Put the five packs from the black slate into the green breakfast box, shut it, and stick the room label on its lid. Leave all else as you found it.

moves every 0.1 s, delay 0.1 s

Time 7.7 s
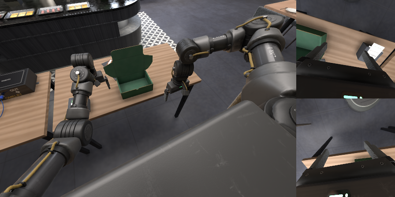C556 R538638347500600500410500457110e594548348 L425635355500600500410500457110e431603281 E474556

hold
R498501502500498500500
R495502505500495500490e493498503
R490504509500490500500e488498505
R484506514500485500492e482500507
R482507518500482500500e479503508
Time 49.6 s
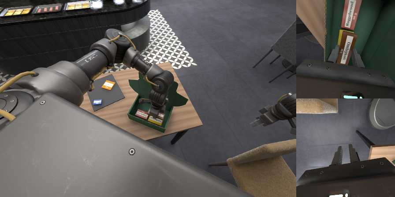C558 R640644298500600500408500461020e645547244 L512666320500600501540499592038e468570351 E526558

L500533501
L499523501
L499515500
hold
L500502500500500500511
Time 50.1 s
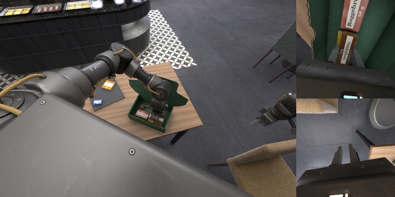C558 R640644298500600500408500461020e646547244 L513678320501600502539498592038e468578348 E526558

hold
hold
hold
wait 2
L499494500
L499486500
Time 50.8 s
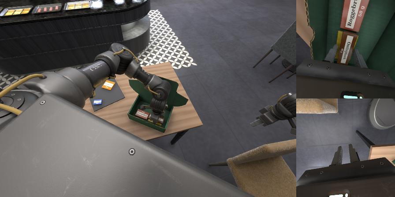C558 R640644298500600500408500461020e646547244 L513678320500600502539498592049e468578348 E526558

L500472501
L498462501
L488458505
L476461510e480460515
L462474517499499500500e465466514
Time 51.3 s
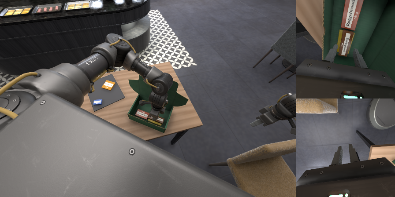C558 R640644298500600500408500461020e646548244 L511663321501600502539498592049e465569352 E526558

L453488521e451479511
L448497522e441491507
L449499522e438497502
L449499522e437499497
L450499522500499501500e439496494
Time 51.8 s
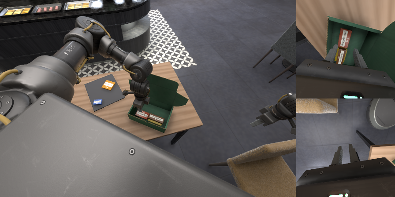C558 R640643298500600500408500461020e646547244 L485656333501600501539499592049e433558357 E526558

L450499523e443494490
L451500525499499500500e444491487
L452502528499499500500
L454504531500499500511
L457506534
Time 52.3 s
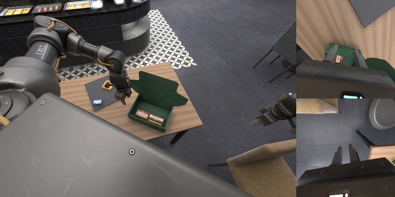C558 R640643298500600500408500461020e646547244 L460656346500600500537500593049e405555350 E526558

L461508536500499500521
L463510539
L465511542500499501510
L467512543e497501498
L468513543501499500510e502501501
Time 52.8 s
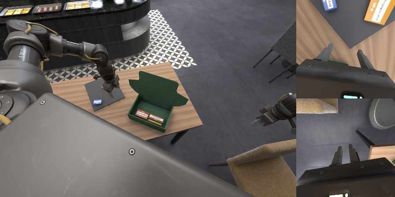C558 R640643298500600500408500461020e646547244 L441660364500600499536500593079e396555345 E526558

L468513543
L468512542501499500510
L470511539
L473510535
L481507526
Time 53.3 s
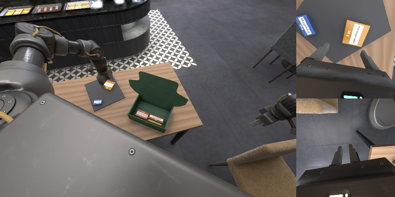C558 R640644298500600500408500461020e646548244 L425667386500600500535500594099e399558346 E526558

L489505516
L496502507
L498500502
hold
hold
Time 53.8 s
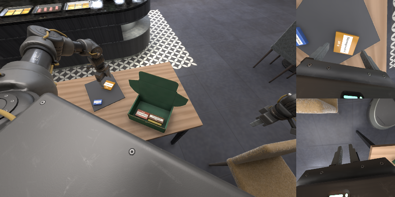C558 R640644298500600500408500461020e646548244 L419669394500600500535500594099e403561348 E526558

hold
L501505500
L501512499500500500497
L501519499
L500523500
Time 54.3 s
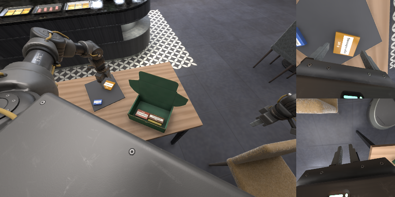C558 R640644298500600500408500461020e646548244 L419673394500600500535500594097e404563348 E526558

L500521500500500500497
L500516500
L500507500500499500497
hold
L500499500500500500497
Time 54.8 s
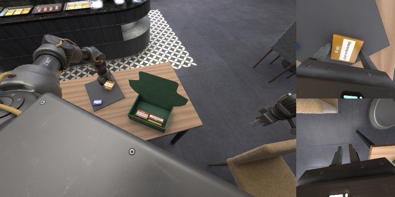C558 R640644298500600500408500461020e646548244 L420681394500600500534500594090e408569348 E526558

L500500500
L500500500500500500497
hold
L500500500500500500497
hold
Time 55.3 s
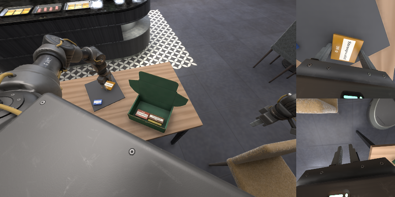C558 R640644298500600500408500461020e646548244 L420681394500600500534500594081e409570348 E526558

L500500500500500500497
L500499500
L500495500
L500489500501500500496
L500480500501500500509
L500475499
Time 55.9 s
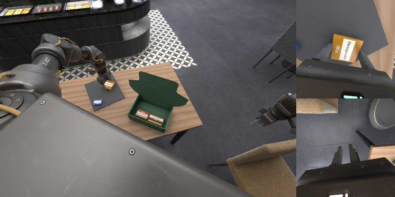C558 R640644298500600500408500461020e646548244 L420678394500600500534500594080e406566348 E526558

L499477499
L499485499
L500493500
hold
hold
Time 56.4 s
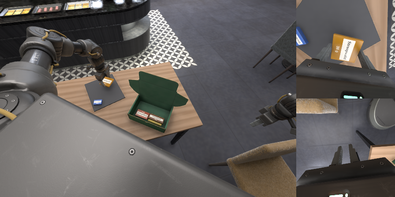C558 R640644298500600500408500461020e646548244 L419670394500600500534499594081e402562348 E526558

hold
L504497495e499494502
L509495488499500501500
L516492477
L524490468499501500500
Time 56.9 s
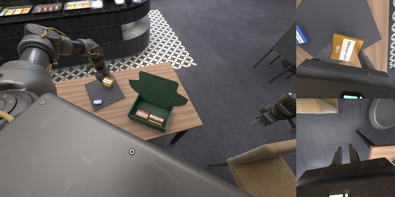C558 R640643298500600500408500461020e646547244 L422668390499600500534501594081e401558347 E526558

L530488462
L532487457500501500500
L533487456500501500500
L534486456
L535487456499501499500e506494504
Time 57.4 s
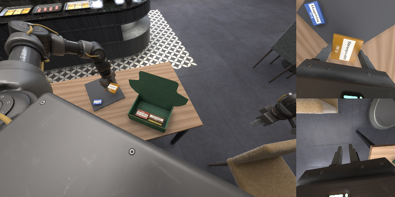C558 R640643298500600500408500461020e646547244 L436662372499600500536500593081e396555345 E526558

L535488457
L538489459499501500500
L541490462500501500500
L544493466500502500500
L547496469
